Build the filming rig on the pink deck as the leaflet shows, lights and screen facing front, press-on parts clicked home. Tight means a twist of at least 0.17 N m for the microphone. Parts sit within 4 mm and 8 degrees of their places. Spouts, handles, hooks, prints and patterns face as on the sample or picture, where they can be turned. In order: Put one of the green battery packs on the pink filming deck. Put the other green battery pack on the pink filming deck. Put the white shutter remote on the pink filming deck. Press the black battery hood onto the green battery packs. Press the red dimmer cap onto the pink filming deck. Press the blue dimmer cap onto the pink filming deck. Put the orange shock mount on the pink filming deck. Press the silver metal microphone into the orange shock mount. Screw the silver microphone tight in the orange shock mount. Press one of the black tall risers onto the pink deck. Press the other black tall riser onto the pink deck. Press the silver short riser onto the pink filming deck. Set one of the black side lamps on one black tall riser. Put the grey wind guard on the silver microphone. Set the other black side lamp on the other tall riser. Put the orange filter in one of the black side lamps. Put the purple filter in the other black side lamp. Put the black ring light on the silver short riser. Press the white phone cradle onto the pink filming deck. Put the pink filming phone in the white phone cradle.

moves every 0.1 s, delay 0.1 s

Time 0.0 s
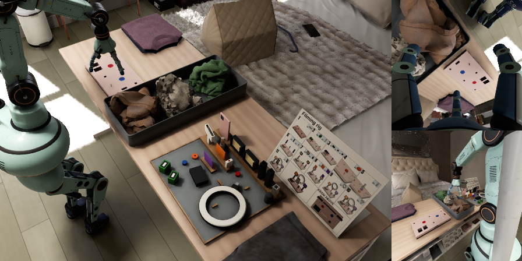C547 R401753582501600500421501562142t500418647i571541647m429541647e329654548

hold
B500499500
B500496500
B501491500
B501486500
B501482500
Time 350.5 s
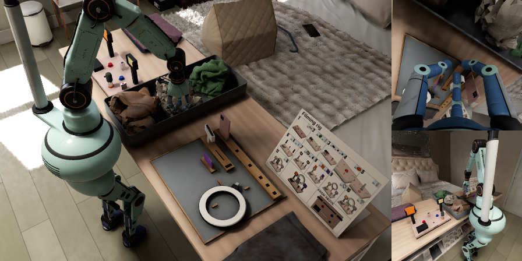C547 R482776535502600502584497554022t500480647i516510647m484509647e419650532

R532515456
R532515456
R531515456500501498500
R531515455
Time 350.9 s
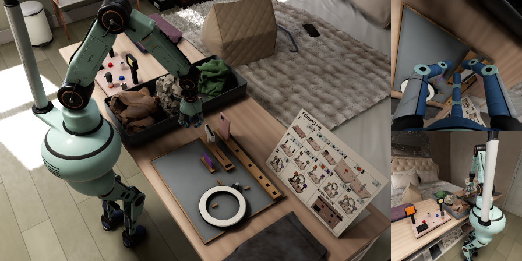C547 R495782516502600502584497554022t500481647i516510647m484509647e432657525

R531515455
R531518457
R527520462
R518522476
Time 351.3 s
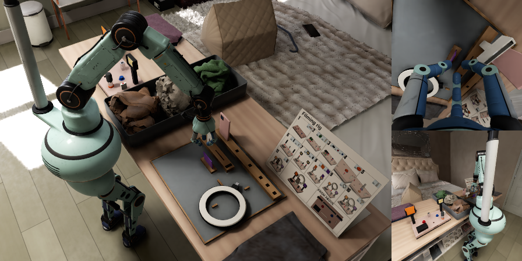C547 R508789497503600502585496553022t500480647i516510647m484509647e444666515

R509522489
R503514497
hold
R501500500500500499500
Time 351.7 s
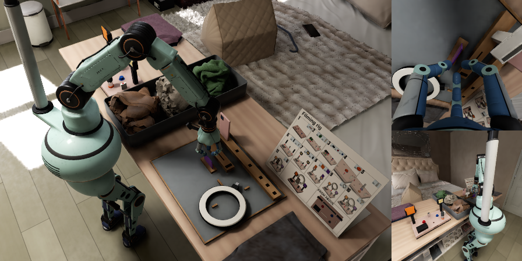C547 R512796492503600502585496553022t500480647i516510647m484509647e451673510

hold
hold
hold
R497508500502500496500
R495516499504500493500
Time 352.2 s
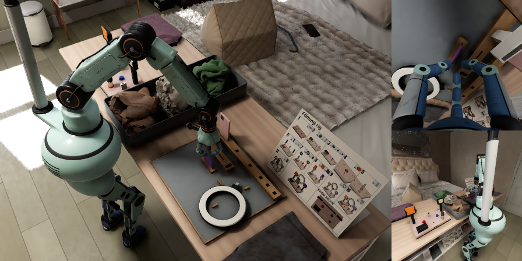C547 R512796492504600502585496553022t500481647i516510647m484509647e451673510

R497519498503500494500
R500518499
R500512501501500499500
hold
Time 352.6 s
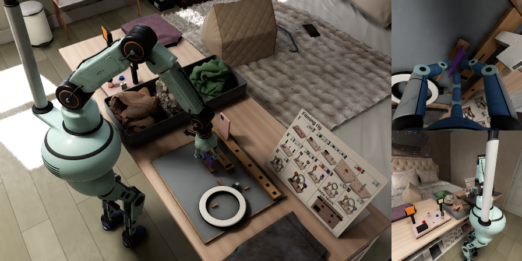C547 R511803492511599506584487553022t500481647i516510647m484509647e452675508

R500500500
hold
hold
Rt500505500i496497500m505497500
hold
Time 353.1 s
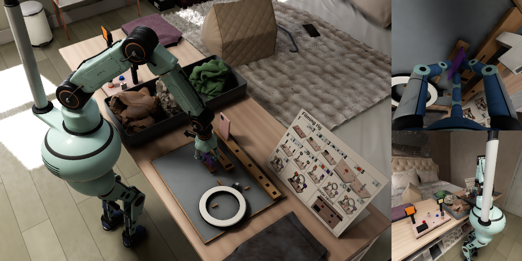C547 R511804492512599507584487553022t500481647i516510647m484509647e452675508

Rt500505500i495497500m505497500
Rt500505500i495497500m505497500
Rt500505500i495498500m505497500
Rt500505500i495497500m505497500
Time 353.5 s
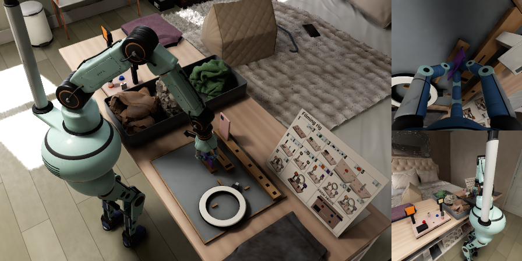C547 R511804492512599507584487553010t500486647i512506647m489506647e452675508

Rt500501500i495497500m506497500
Ri495497499m501499499
Rt500504498i496498497m504497497
Rt500508496i493496495m507495495
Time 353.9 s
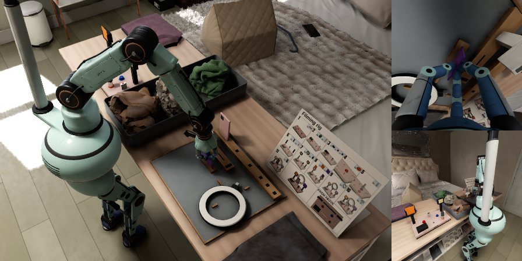C547 R511804492512599507584487553004t500488647i508505648m493505648e452675508

Rt500511495i491494493m511492493
Ri491493494m511492493
R500498500
R500490500
